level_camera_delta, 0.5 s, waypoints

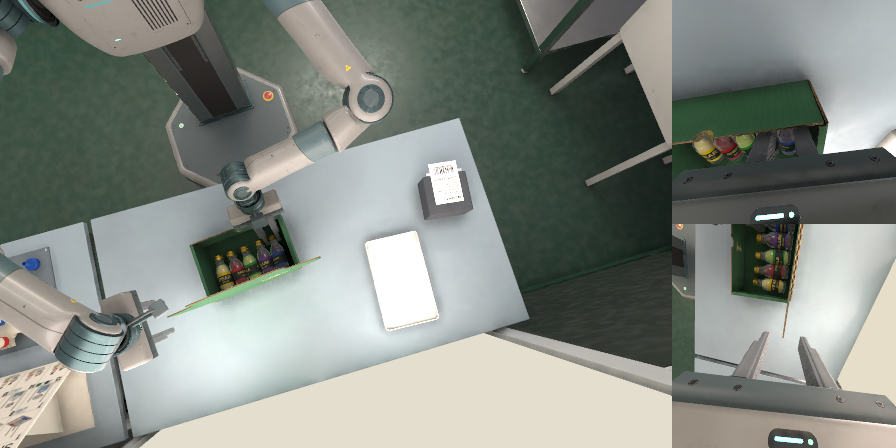R -372 874 -73, -2 100 5, 37 5 -93, 50. L -180 1107 129, 16 91 -39, 93 0 37, 23. Base. Camera 1132, 0 99 15, 100 0 0

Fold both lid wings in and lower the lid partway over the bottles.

R500500500500500500500 L501501500500500500515 B500500500
